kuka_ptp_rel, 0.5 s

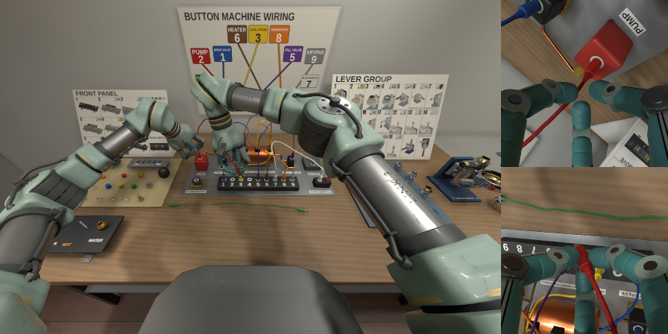R joints 99 -7 -93 57 -130 136 134, 517 41 162, -14 -24 -96, 49 83 -28, 9, tips 0 -14 145, 10 7 144, -9 6 145. L joints 72 37 -59 86 -146 94 173, 676 221 124, 49 -18 -85, -80 29 -52, 12, tips 0 13 143, 10 -10 144, -11 -10 144. Torso joints 308. Base. Head 0 42. Camera 111 2 549, 73 0 -68, 0 -100 0

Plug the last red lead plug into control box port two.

R: PTP_REL {A1 -4.52, A2 4.91, A3 7.44, A4 7.25, A5 -3.77, A6 -7.60, A7 11.72}
R: GRIP(0.5)
L: PTP_REL {A1 5.48, A2 3.16, A3 -3.72, A4 4.00, A5 3.36, A6 11.67, A7 -16.76}
L: GRIP(22.4)
L: SET_thumb({thumb_x 0.0, thumb_y 5.3, thumb_z 1.5})
L: SET_index({index_x 5.2, index_y 0.4, index_z 1.6})
L: SET_middle({middle_x -4.7, middle_y 0.1, middle_z 1.6})
